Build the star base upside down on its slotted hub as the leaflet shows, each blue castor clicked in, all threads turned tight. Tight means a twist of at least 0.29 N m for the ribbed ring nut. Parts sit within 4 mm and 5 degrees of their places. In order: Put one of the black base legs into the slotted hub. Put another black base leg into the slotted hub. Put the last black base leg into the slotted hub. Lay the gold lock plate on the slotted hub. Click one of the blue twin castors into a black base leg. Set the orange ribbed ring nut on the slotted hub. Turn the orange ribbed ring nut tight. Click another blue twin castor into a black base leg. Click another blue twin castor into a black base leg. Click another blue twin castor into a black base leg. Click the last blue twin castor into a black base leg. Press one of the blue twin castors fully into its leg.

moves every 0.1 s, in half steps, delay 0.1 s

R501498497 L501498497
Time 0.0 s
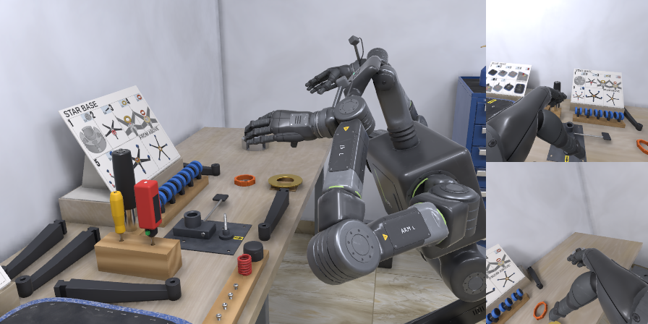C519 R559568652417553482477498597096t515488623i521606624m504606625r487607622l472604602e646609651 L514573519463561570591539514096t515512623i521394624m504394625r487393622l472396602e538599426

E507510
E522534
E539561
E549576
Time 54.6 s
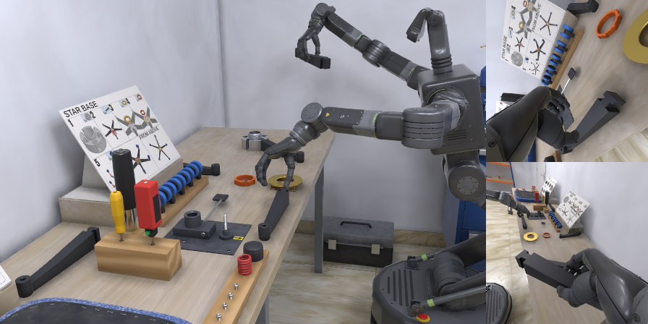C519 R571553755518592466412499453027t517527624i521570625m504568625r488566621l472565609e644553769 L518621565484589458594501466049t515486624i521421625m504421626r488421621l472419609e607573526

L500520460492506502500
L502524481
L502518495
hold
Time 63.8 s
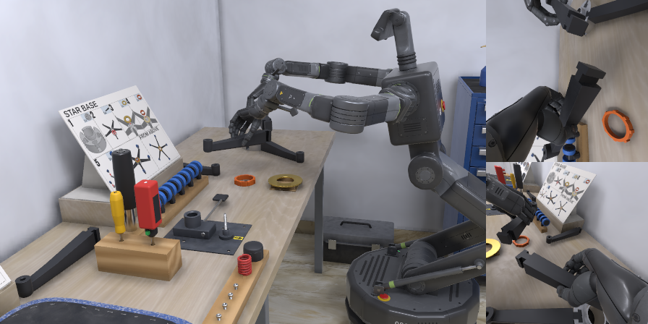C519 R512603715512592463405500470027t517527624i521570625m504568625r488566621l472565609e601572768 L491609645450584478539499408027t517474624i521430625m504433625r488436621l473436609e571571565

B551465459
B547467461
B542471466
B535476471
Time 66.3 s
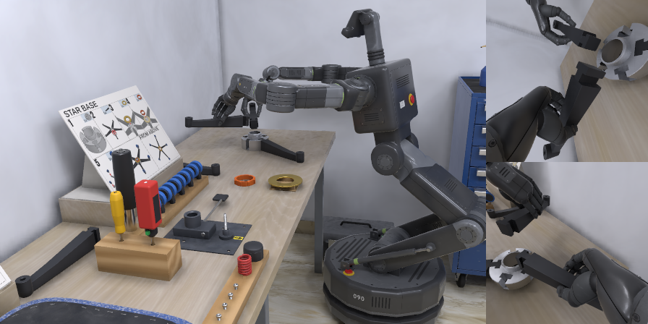C519 R506620778504592461401500488027t517527624i521570625m504568625r488566621l472565609e604581819 L471612724444583499499499400027t517474624i521430625m504433625r488436621l473436609e528570630

R506508503 L501500525499512501500
R504498501 L502500518499508501500
L503498508501504501500
hold
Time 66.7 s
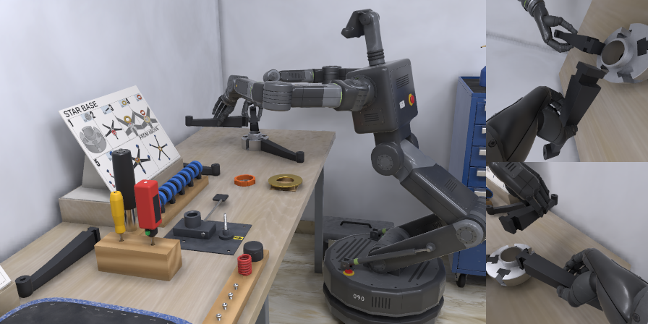C519 R506623778504592461401500488027t517527624i521570625m504568625r488566621l472565609e605583819 L470613730444583504490498401027t517474624i521430625m504433625r488436621l473436609e526569634

hold
R503496500 L503494500
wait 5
R504494504 L506494500
hold
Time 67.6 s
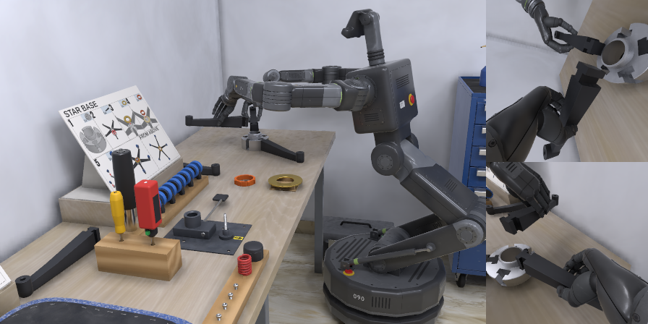C519 R506623778504592461401500488027t517527624i521570625m504568625r488566621l472565609e605583819 L470613730444583505489499401027t517474624i521430625m504433625r488436621l473436609e526570634

hold
hold
R503504500499500501500
R503510500497500506500
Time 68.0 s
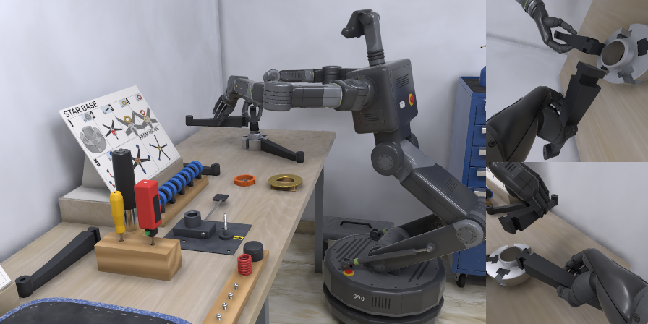C519 R506623779504592461401499488027t517527624i521570625m504568625r488566621l472565609e605583819 L470613730444583505489499401027t517474624i521430625m504433625r488436621l473436609e526570634

R504512501
R504506501
R503502500
R504502498
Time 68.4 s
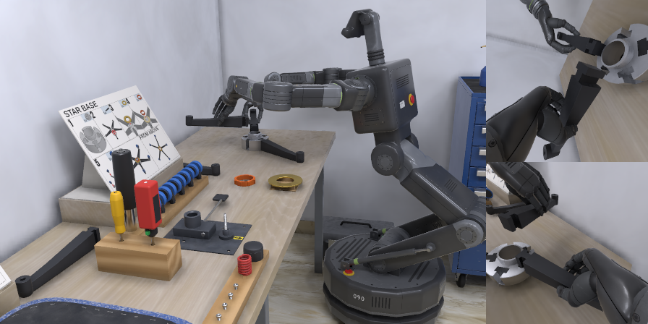C519 R506626779502592460401497488027t517527624i521570625m504568625r488566621l472565609e606585820 L470613730444583505489499401027t517474624i521430625m504433625r488436621l473436609e526570634

R504502498
R504500498
R504498498
R503498497
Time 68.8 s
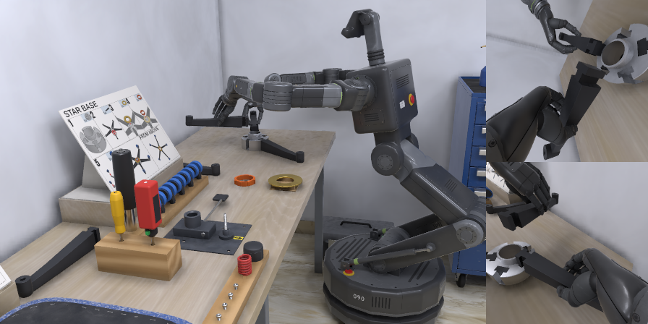C519 R507627778502592460401497488027t517527624i521570625m504568625r488566621l472565609e606586820 L470613730444583505489499401027t517474624i521430625m504433625r488436621l473436609e526570634

hold
R503498497
R503500500
R504502501497498500500
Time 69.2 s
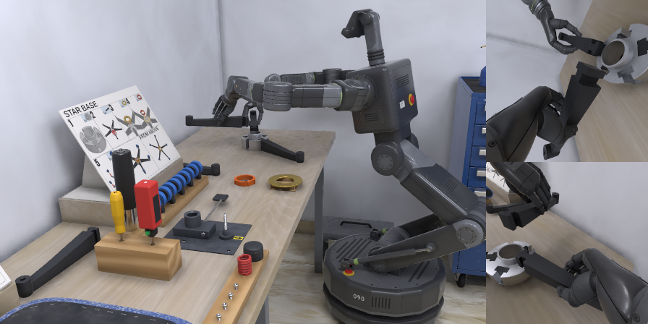C519 R506627778502592460401497488027t517527624i521570625m504568625r488566621l472565609e606586820 L470613730444583505489499401027t517474624i521430625m504433625r488436621l473436609e526570634

R503504503
R503504503497500500500
R503504503
R503506503497500500500
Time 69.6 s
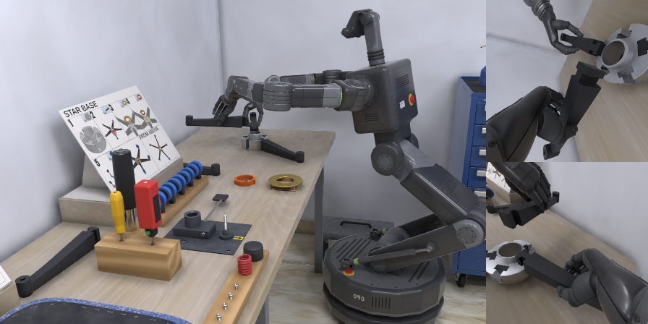C519 R506629778503591459401497487027t517527624i521570625m504568625r488566621l472565609e606587820 L470613730444583505489499401027t517474624i521430625m504433625r488436621l473436609e526570634

hold
hold
hold
hold
R504496501
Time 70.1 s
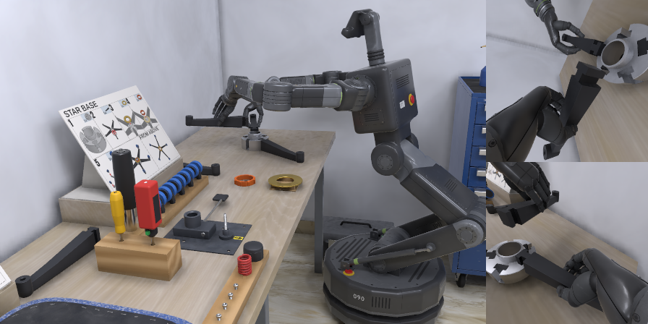C519 R506630778503591458401497487027t517527624i521570625m504568625r488566621l472565609e606589820 L470613730444583505489499401027t517474624i521430625m504433625r488436621l473436609e526570634

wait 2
R503500500504500501500
R503506500
R504508498
R504510498501500501500
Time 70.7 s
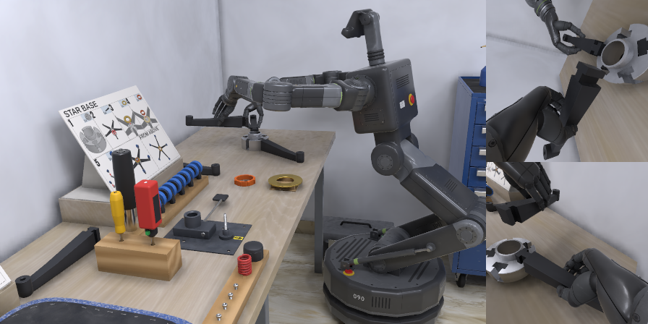C519 R506631778502591459401497487027t517527624i521570625m504568625r488566621l472565609e606589820 L470613730444583505489499401027t517474624i521430625m504433625r488436621l473436609e526570634

R503510500
R503512503
R503512500
R504512498
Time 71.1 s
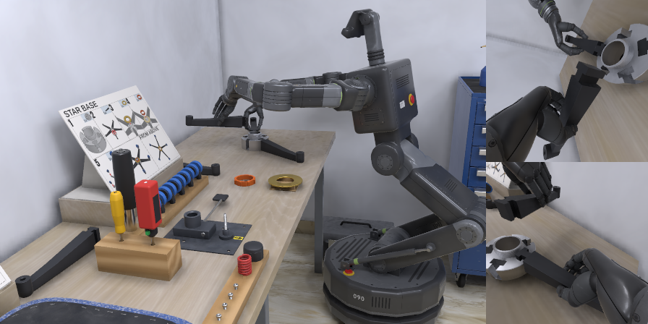C519 R506634778502592460401496487027t517527624i521570625m504568625r488566621l472565609e606590820 L470613730444583505489499401027t517474624i521430625m504433625r488436621l473436609e526570634

R503512500497500500500
R503510500
R503510503494500500500
R503508503492500500500
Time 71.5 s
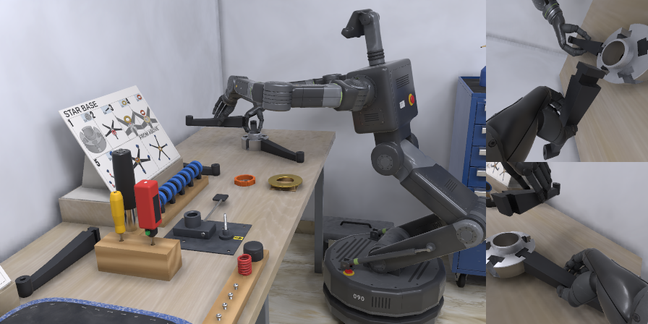C519 R506638778502591458401497487027t517527624i521570625m504568625r488566621l472565609e606593819 L470613730444583505489499401027t517474624i521430625m504433625r488436621l473436609e526570634

R503506503
R504500501497500500500
hold
hold
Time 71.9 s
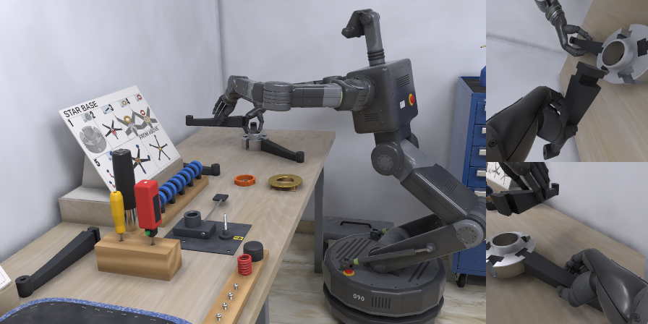C519 R507639778502589455401496487027t517527624i521570625m504568625r488566621l472565609e607595819 L470613730444582505489499401027t517474624i521430625m504433625r488436621l473436609e526570634

hold
R503502500t501524492i500488497m500492497r500497499 L502496516500508500500
R503500500t500508498i500496499m500497499r500499500 L501498531499516501500
Rt500499500i500501500m500501500r500501500l500501500 L501498545499522501500
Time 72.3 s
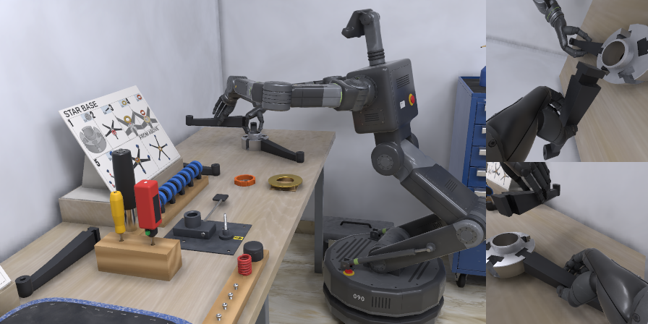C519 R507639778502589454401496487027t518527624i521570625m504568625r488566621l472565609e607595819 L470613732444583507485499401027t518474624i521430625m504433625r488436621l473436609e526570635

R503498500t500499500i500501500m500501500r500501500l500502500 L500500552499526501500e479492546
R503482500t500499500i500502500m500502500r500502500l500503500 L500498558499528501500
R503464500t500498500i500502500m500502500r500503500l500503500e497476503 L500500558500528503500
R503450500t499493500i500505500m500505500r500506500l500507500 L501514548501524501500
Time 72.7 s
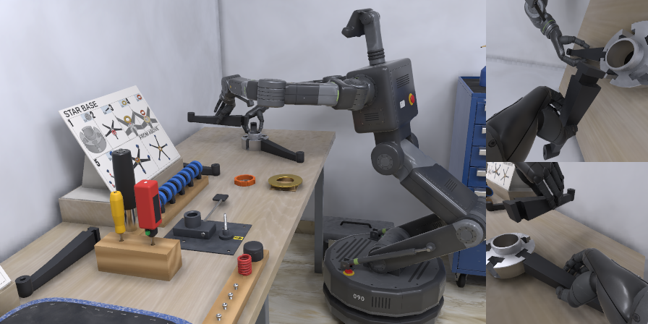C519 R506637778502589454401496487031t518525624i521572626m504570626r488568621l472567610e607595819 L470614744446582517467498406027t518474624i521430625m504433625r488436621l473436609e522568644

R503446500t498489500i500509500m500509500r500510500l500514500 L501526537501520501500
R504452498t498492500i500506500m500507500r500509500 L502532518
R503460500i500502500 L503534506500504500500
R503468500t499499500 L503530500
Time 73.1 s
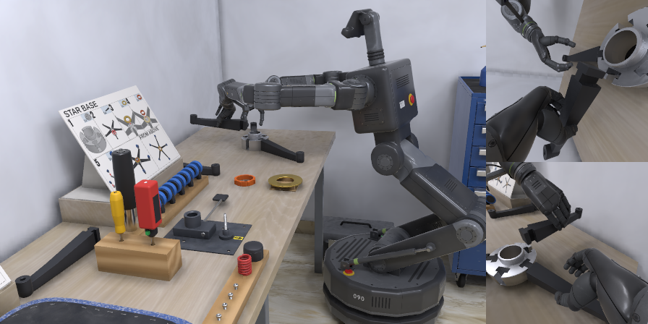C519 R507628778502589454401496487049t516515624i521580626m504578626r488578621l472580610e606589820 L470620750448582523456498410027t518474624i521430625m504433625r488436621l473436609e519572651

R503474500 L503522500
L503508500
R504494501
hold
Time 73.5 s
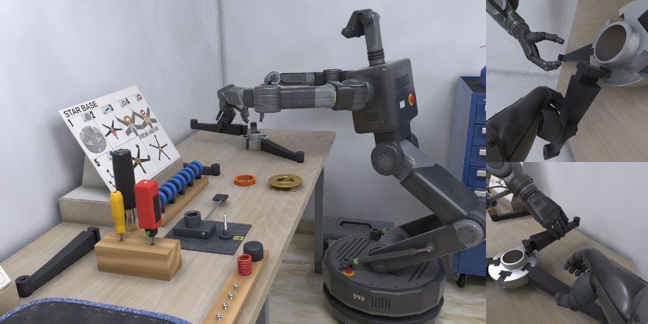C519 R506624778502589454401496487049t515515624i521579626m504579626r488579621l472581610e606587820 L470625750448582524456498410027t518474624i521430625m504433625r488436621l473436609e519575651

hold
R503498500
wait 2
L506502500499500501500
L506506500497500503500
L504508498
L504504498
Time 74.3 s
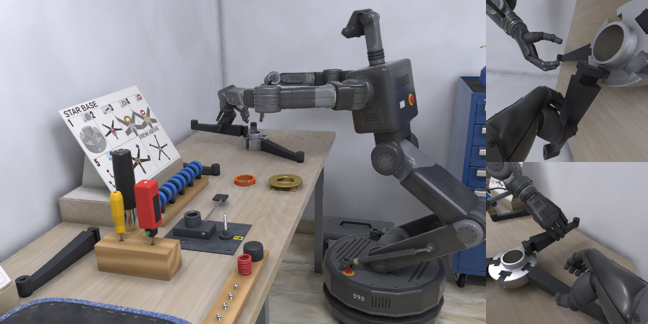C519 R507624778502589454401496487049t515515624i521579626m504579626r488579621l472581610e606587820 L470626750447582523456497410027t518474624i521430625m504433625r488436621l473436609e519575651

L503504500
L503502500
L504500501e499496504
L506498500
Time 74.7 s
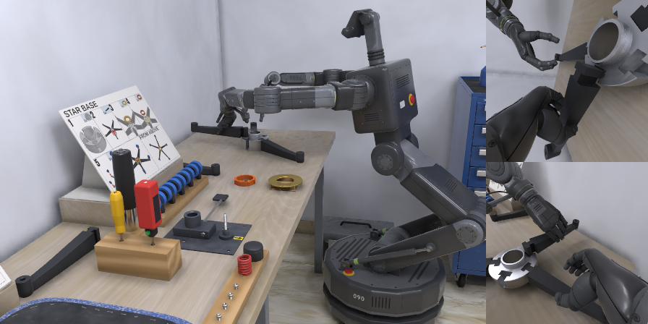C519 R507624778502589454401496487049t515515624i521579626m504579626r488579621l472581610e606587820 L470628750447582523456496410027t518474624i521430625m504433625r488436621l473436609e519576651

L506498500i500514497
L507498498
hold
L506498500i499514496
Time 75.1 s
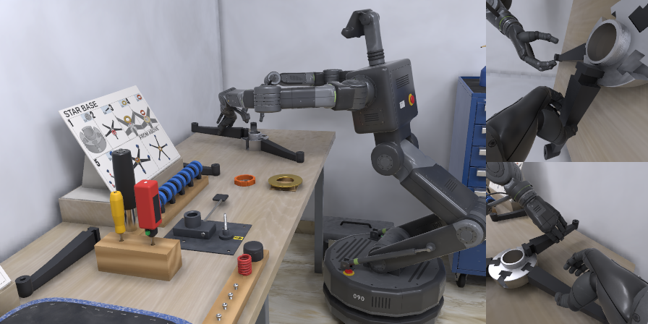C519 R506624778502589454401496487049t515515624i521579626m504579626r488579621l472581610e606587820 L470628750447582523456496410027t518473624i521430626m504433626r488436621l473436609e519575651

L506500500
L503502500499500499500
L503504500
L501504501500500497500
